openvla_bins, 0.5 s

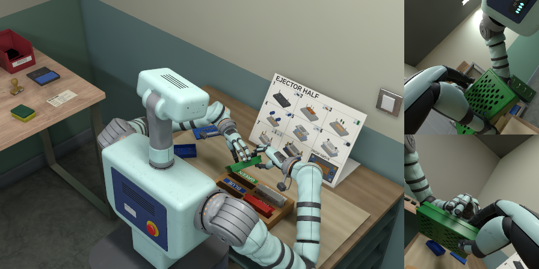R 175 84 1672, -61 25 75, -33 -94 5, 19, tips 13 23 104, 17 54 105, 3 55 105. L 129 84 1683, 36 93 -4, -24 14 96, 81, tips 13 7 104, 18 -86 105, 3 -86 105. Base. Camera 1353, -2 -78 -62

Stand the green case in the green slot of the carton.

127 129 138 109 145 148 11 128 128 128 128 128 128 128 128 128 114 95 141 124 111 123 254 128 128 128 128 127 128 128 128 128 128 128 128
